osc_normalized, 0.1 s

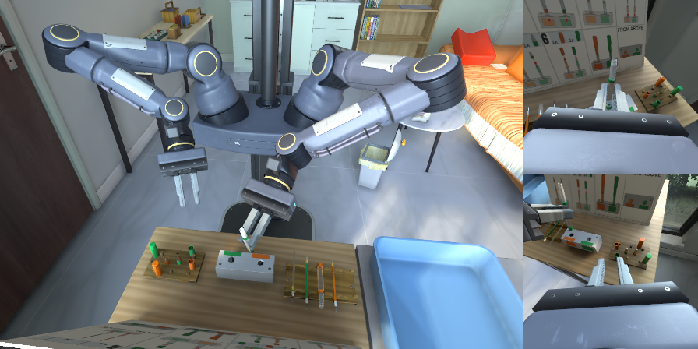R 460 -142 899, 73 29 -62, 37 -93 0, 22. L 562 13 901, 80 -37 -47, -41 -91 1, 12. Base. Camera 968 84 1401, -78 -8 -62, -11 99 0

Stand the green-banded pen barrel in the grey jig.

[0.000, 0.000, 0.000, 0.000, 0.000, 0.000, 0.59, -0.017, -0.067, -0.028, -0.057, -0.109, -0.040, 0.83, 0.000, 0.000, 0.000]
